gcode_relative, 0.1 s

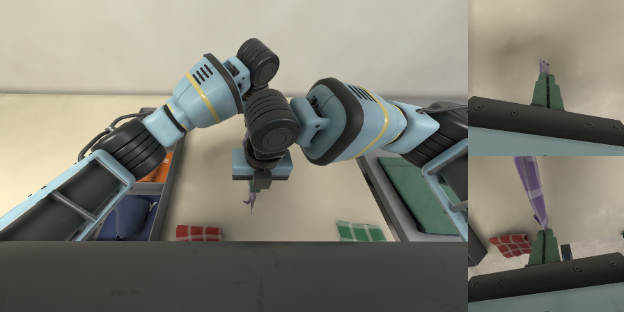R 350 -49 970, -2 0 -100, 0 -100 0, 2. L 574 -45 969, 17 0 -98, 1 -100 0, 2. Base. Head 0 54. Camera 166 3 1351, 59 0 -81, 0 -100 0

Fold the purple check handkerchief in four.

T1 G91 G1 X0.4 Y-0.1 Z0.0 A-0.1 B-0.1 C0.0 S0.0
T2 G91 G1 X-0.5 Y-0.5 Z0.3 A0.0 B0.0 C0.0 S0.0
M100 (base) -9.7 -9.7 0.0
